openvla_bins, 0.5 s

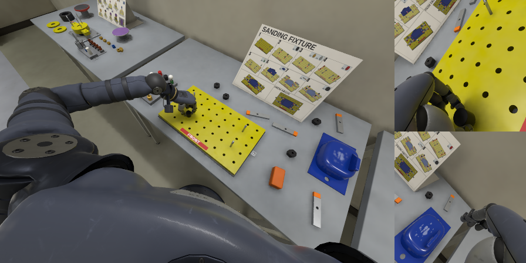R 549 75 257, 0 48 88, 43 -79 43, 96, tips 15 -12 123, 21 106 124, 4 106 125, -13 107 122, -28 104 102. L -42 -89 652, 0 48 87, -94 29 -16, 11, tips 15 -29 124, 15 -64 125, 7 -45 63, -10 -43 56, -22 -42 51. Base. Head 21 61. Camera 580, 0 -48 -88

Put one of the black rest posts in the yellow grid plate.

128 128 128 128 128 128 255 128 128 128 128 128 128 128 128 128 128 128 128 128 128 128 128 131 133 128 128 128 35 127 142 132 126 114 132 128 128 128 128 128 128 128 128 128 128 128 128 128 128
